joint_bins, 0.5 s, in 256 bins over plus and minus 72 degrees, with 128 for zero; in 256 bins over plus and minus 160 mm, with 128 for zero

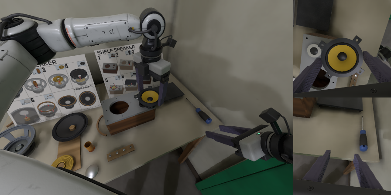R joints 12 46 -16 134 -128 78 5, 441 -171 115, 50 41 -76, 64 -77 1, 60. L joints 99 30 -90 94 -82 94 36, 477 118 200, 1 -1 -100, -47 -88 0, 108. Torso joints 366. Base. Head 18 46. Camera 147 25 536, 66 22 -72, 31 -95 0

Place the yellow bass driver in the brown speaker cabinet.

128 128 128 128 128 128 128 120 131 162 125 148 129 129 148 195 128 128 128 128 128 128
